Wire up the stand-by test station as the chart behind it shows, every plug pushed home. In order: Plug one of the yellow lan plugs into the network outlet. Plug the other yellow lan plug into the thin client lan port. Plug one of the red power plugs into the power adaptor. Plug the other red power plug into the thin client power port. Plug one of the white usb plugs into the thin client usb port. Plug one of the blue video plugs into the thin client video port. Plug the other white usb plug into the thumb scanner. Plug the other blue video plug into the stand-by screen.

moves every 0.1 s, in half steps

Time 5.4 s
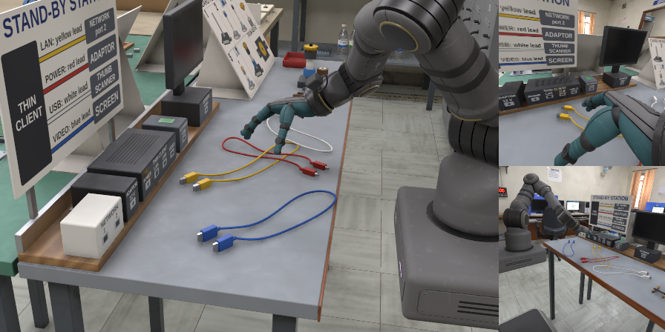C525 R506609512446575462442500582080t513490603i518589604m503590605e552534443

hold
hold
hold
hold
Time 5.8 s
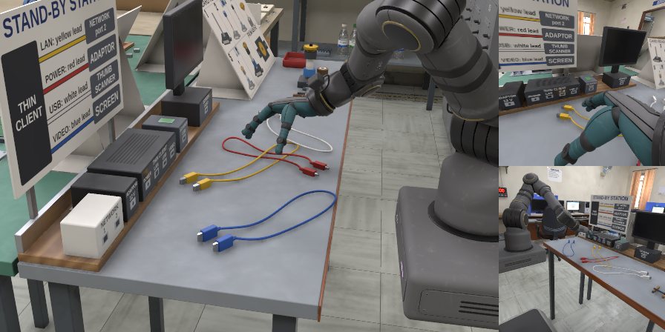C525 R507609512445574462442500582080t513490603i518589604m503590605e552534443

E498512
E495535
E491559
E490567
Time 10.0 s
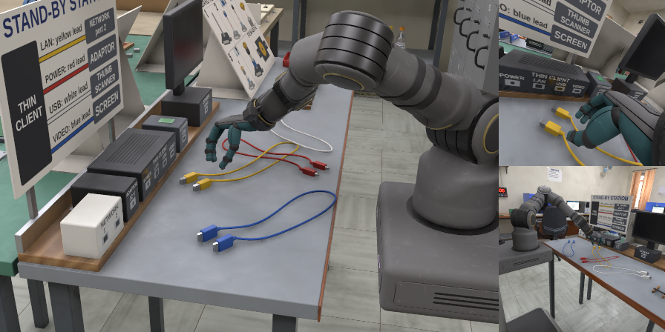C525 R485624523465592481436492576024t513521605i518558606m504558606e533549446

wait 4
R499498503
hold
hold
hold
R486510486500492500500
R475522473500484500500
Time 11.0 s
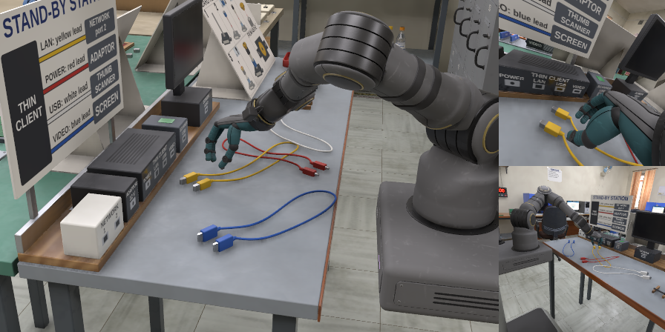C525 R485624523465592481435491576024t513521605i518558606m504558606e533549446

R469534467500482500500
R473540472500486500500
R480540480
R489536487500496500500
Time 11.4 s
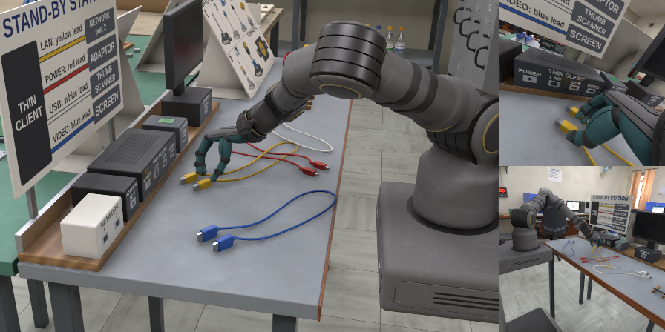C525 R480630518467592478429491570024t513521605i518558606m504558606e531552445

R495526493
hold
hold
hold
hold
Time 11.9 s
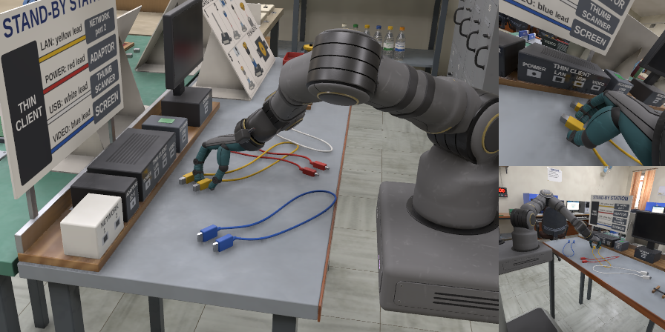C525 R480633517467592478429491570024t513521605i518558606m504558605e530554445

Rt500506500i500494500m500495500
R498504501
Rt500506500i500493500m500494500
Rt500506500i500493500m500494500
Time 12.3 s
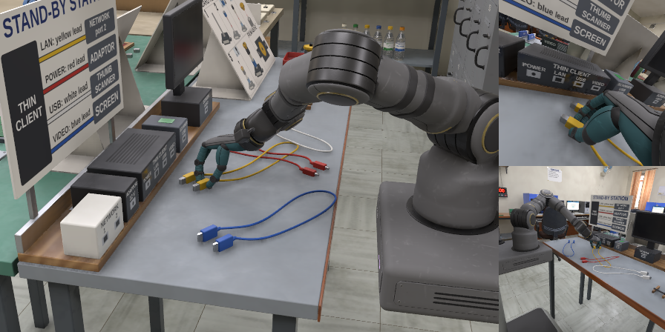C525 R479633518467592478429491570013t513527605i518551606m504554606e530554445

Rt500505500i500493500m500494500
Rt500500499i500498499m500494499
Rt500500499m500494499
Rm500494499
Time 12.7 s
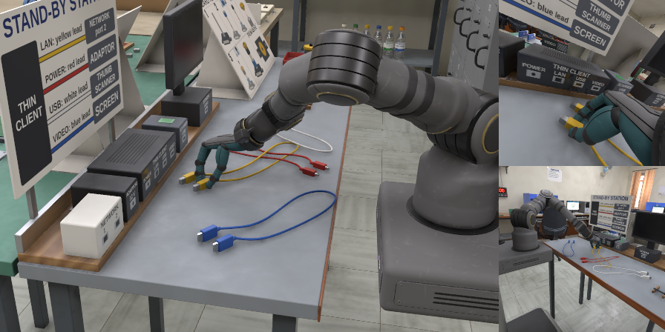C525 R479633518467592478429491570011t513526605i518550606m504550605e530554445

Rt500506499i500495499m500499500
Rt501513497i500491498m500499499
Rt501519494i499487496m500497498
Rt502520493i499486495m500495498
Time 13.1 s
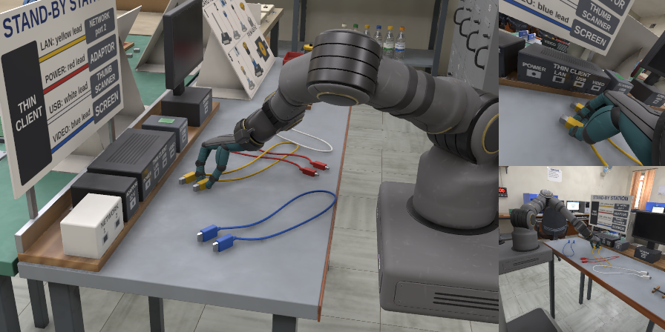C525 R479633517467592478429491570008t513528605i518549606m504550605e530554445

Rm500494498
R500500500t502518493i499486494
R501484497e506494494
R500464494497500499500
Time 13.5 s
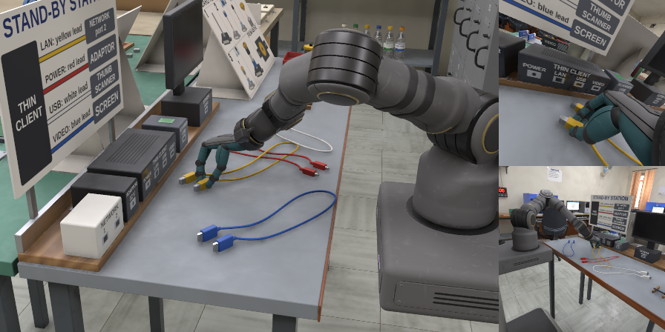C525 R480632517467592478429491570008t513528605i519548606m504550605e530554445

R498440488490504497500t502516494i498488495m500495498
R498428482481510494500t502514495i498490496m500496498
R496428472471516489500
R496436465464520488500e544440503
